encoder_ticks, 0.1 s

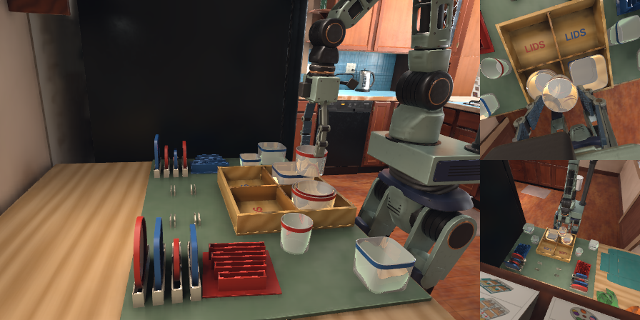R joints -7 5 -2 131 -1 44 6, 360 27 186, 0 -2 -100, 0 -100 2, 81. Torso joints 422. Base. Camera 718 786 408, -20 -93 -32, -98 19 4
1966,2100,2028,3542,2034,2549,2117,81,422,0,0,2048

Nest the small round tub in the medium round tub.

1923,2122,2061,3531,2040,2537,2190,77,422,0,0,2048
